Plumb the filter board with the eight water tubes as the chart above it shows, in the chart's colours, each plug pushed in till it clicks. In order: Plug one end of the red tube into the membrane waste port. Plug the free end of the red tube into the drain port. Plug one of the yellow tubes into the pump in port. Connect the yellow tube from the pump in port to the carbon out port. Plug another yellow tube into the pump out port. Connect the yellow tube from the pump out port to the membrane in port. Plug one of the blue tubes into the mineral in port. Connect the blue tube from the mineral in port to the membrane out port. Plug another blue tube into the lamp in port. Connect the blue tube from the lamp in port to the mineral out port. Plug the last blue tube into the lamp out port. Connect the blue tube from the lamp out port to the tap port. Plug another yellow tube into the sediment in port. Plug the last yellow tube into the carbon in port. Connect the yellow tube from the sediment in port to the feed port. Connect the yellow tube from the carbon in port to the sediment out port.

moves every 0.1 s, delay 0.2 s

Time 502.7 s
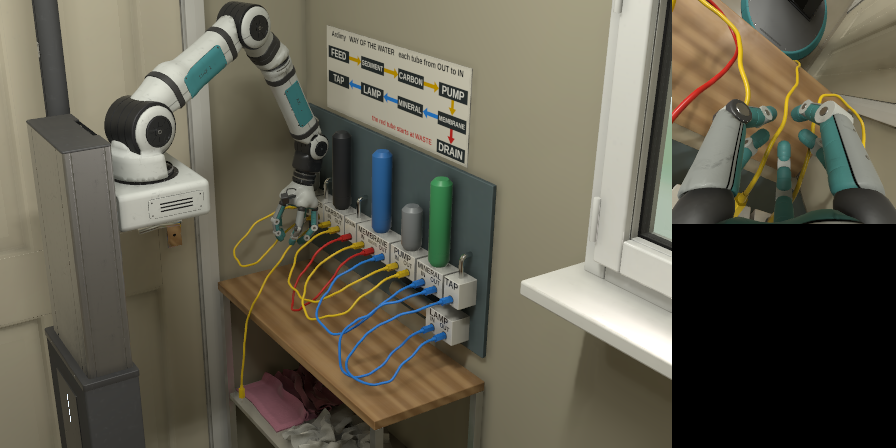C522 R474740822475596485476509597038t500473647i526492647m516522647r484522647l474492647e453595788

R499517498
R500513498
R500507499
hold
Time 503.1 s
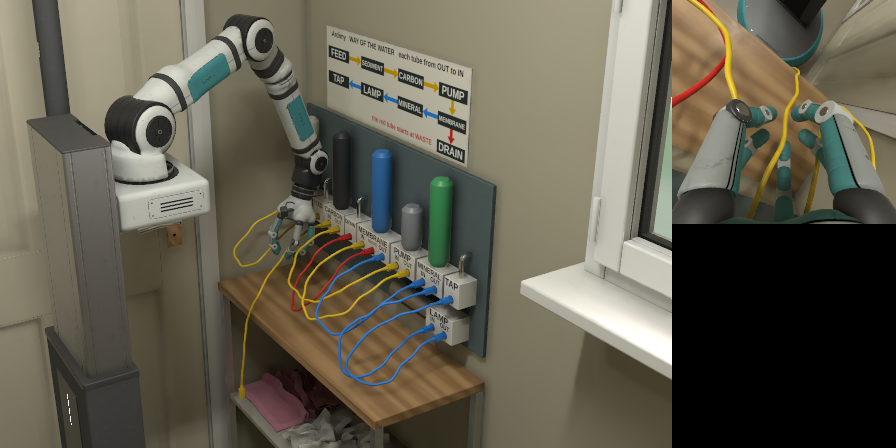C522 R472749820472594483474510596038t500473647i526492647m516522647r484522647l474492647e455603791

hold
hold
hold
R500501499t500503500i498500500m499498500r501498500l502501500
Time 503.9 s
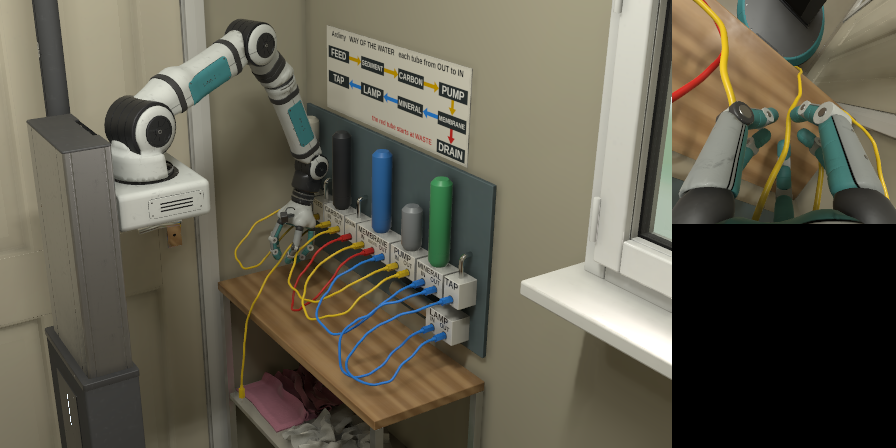C522 R472752820472595483474510596032t500477647i523492647m514520647r486520647l477493647e456605791

R498502497i495502500m497496500r503496500
R497503496t500504498i494502497m496495497r504495497l506502497
R496503496t500501500i498500500m498499500r501499500l502500500
R496503497i499500500r500499500
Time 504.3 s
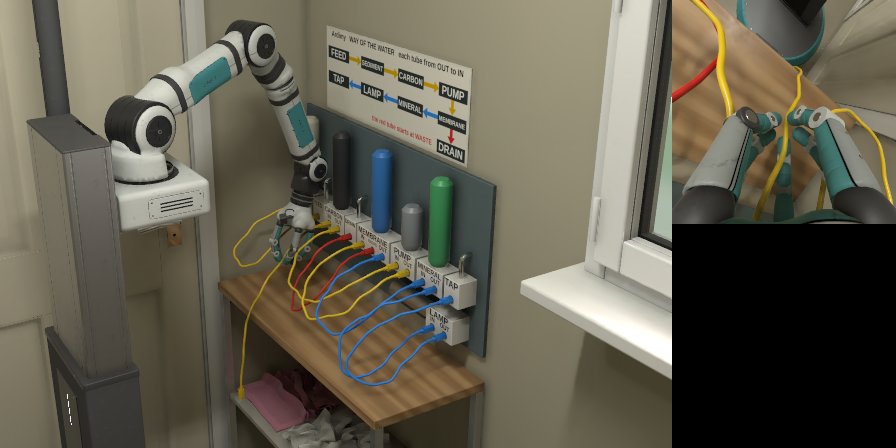C522 R471753820472595483474510596021t500482647i518494647m511515647r489515647l483495647e456605791

R496503497
R496503496
R497503496
hold
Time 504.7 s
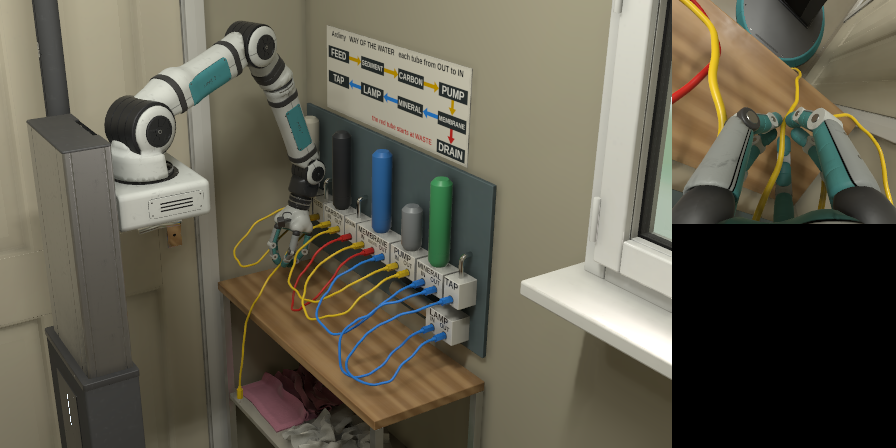C522 R470755819472595483474510596018t500483647i516495646m510514647r490514646l484494647e456606792

R499500498
hold
hold
hold
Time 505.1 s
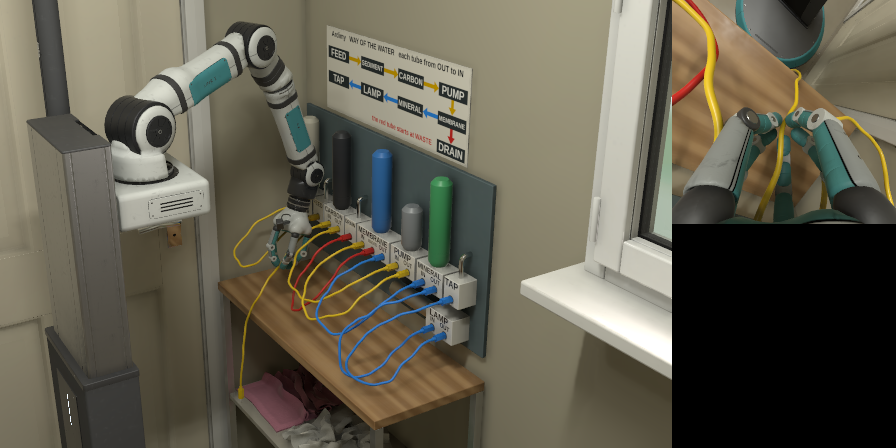C522 R469756818472595483474510596018t500483647i516495646m510514647r490514646l484494647e456607792

hold
hold
hold
R498499498t500502499m499498499r501500500l502501499
R497499497t500505499i496501500m498496499r503497500l504502499
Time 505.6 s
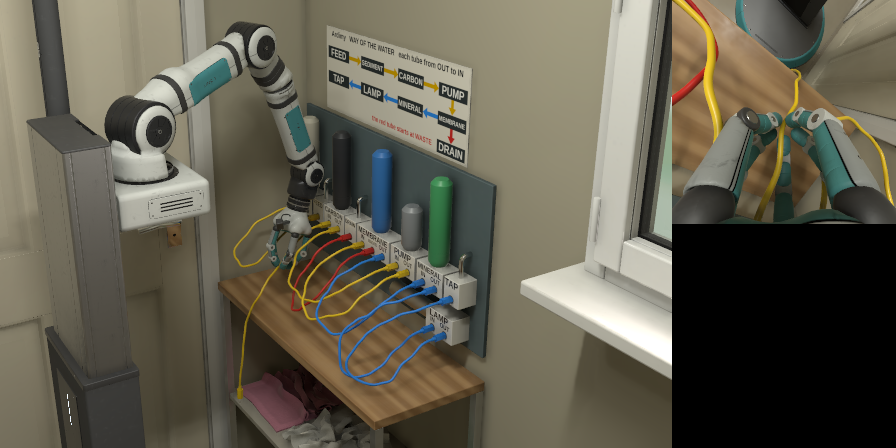C522 R469756818472595483474510596018t500483647i516495646m510514647r490514646l484494647e456607792

R496499495501500499500t500503499i497501499m498496498r502497499l505502498
R494499493t500505498i494502497m496494497r504495497l507502497
R492499489500499500500t500504498i494501497m496495497r503496497l506502497
R491499485498498502500
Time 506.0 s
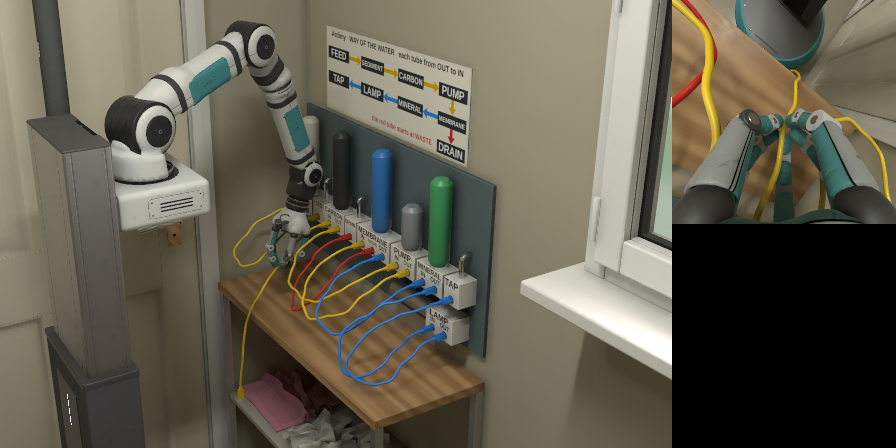C522 R468756817473595483474509596013t500486647i515496646m508511646r491512646l487496646e455606792

R491499480497496505500
R490500473495493507500
R492501475495491506500t500499501i501500502m502501502r500500502l498499502
R494501485t500500501i500500501m502500501r501500500l501499500
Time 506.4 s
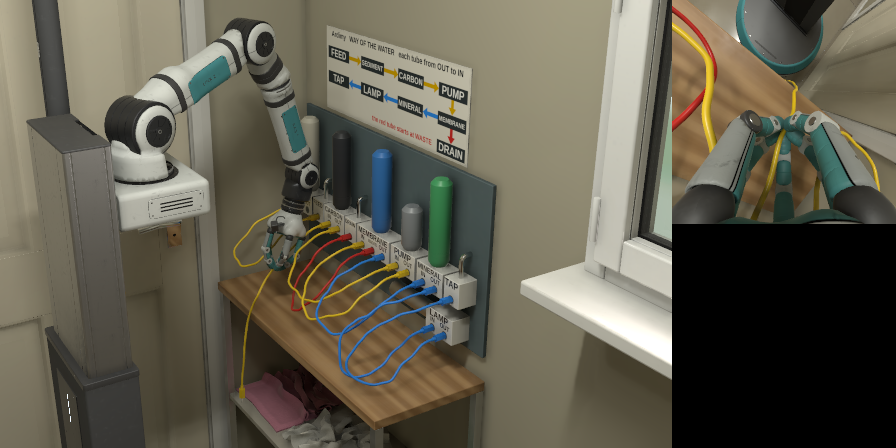C522 R465755811469593480470511595007t500488645i511496645m505509644r492510645l489497645e456605791

R501498504501503499500t500503499i497501498m499497499r503497498l505500498
R504497508502504498500t500504498i495502497m498496498r504496497l506502497
Rt500504498
Ri496501498
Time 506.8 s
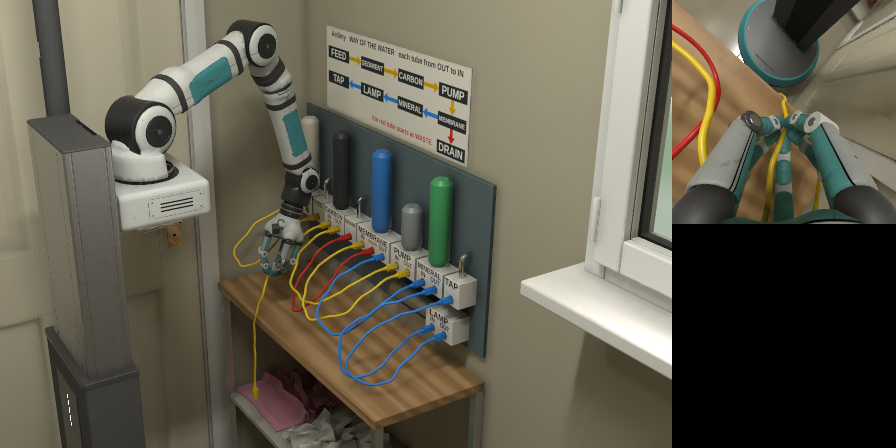C522 R463756807468591476465512593008t500488646i512496646m506509645r492510646l489496646e456605791

hold
Rt500499501i501500502m501501502r500500502l498499502
Rm502502502l497499502
Ri501500501r500500501
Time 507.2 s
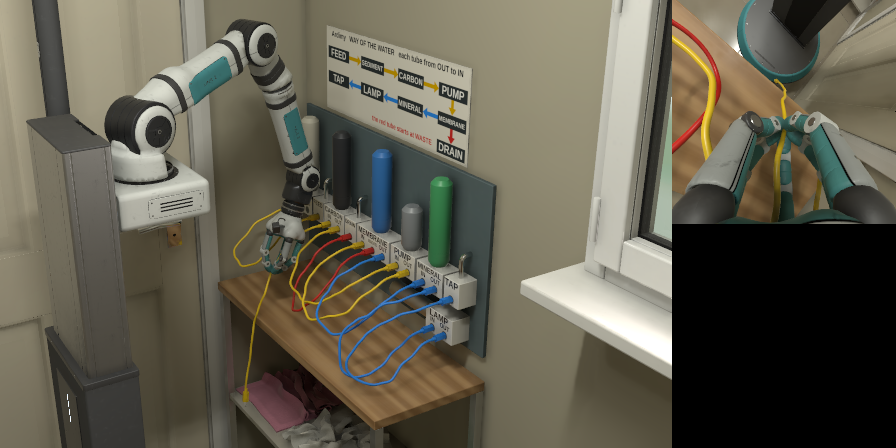C522 R464755808468592477467512594007t500489646i511497645m506509645r493510646l490497645e456605791

Rl499500500
Rr501499499
Rm500499500l501500500
hold
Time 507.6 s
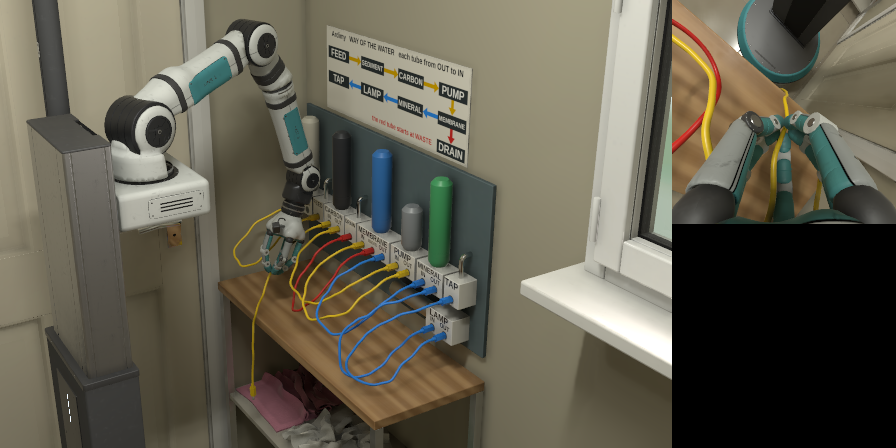C522 R464755808468592477467512594010t500487647i512496647m508511647r492511648l488496647e456605791

hold
Rm499499499
hold
hold
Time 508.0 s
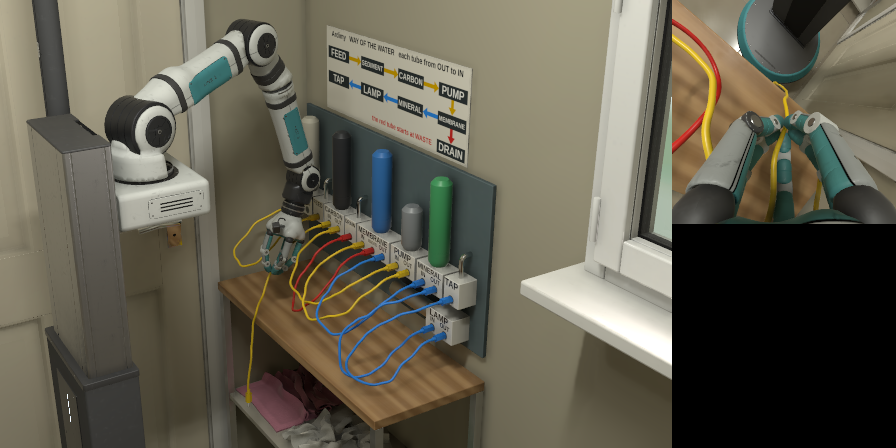C522 R464755808468592477467512594010t500487647i512496647m508511647r492510647l488496647e456605791

hold
hold
hold
hold
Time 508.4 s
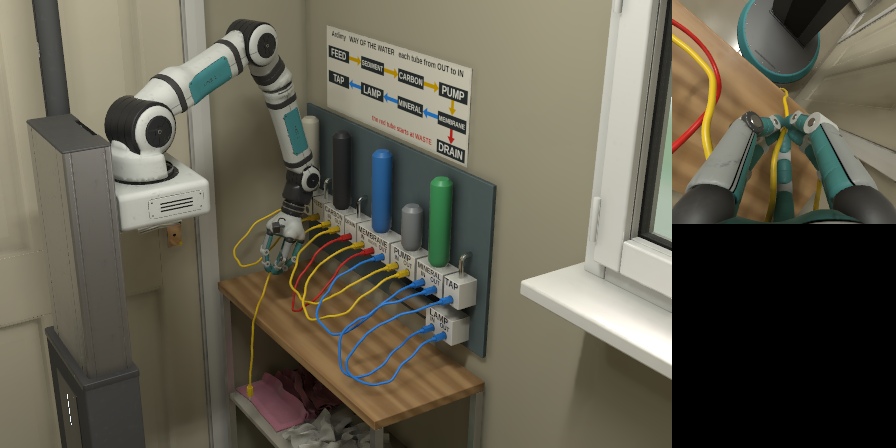C522 R464755808468592477467512594010t500487647i512496647m507510647r492510647l488496647e456605791

hold
hold
hold
R498499498
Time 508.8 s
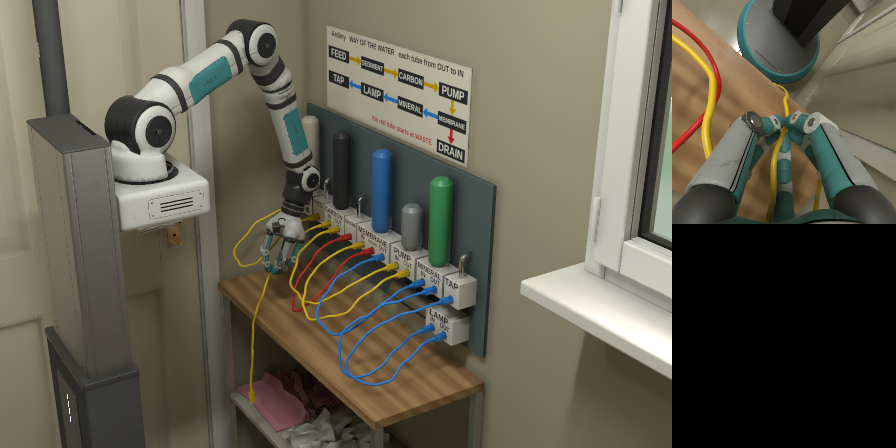C522 R464755808468592477467512594010t500487647i512496647m507510647r492510647l488496647e456605791

R497499497
R496499495499500501500
R495499493498499502500
R493500489498499503500
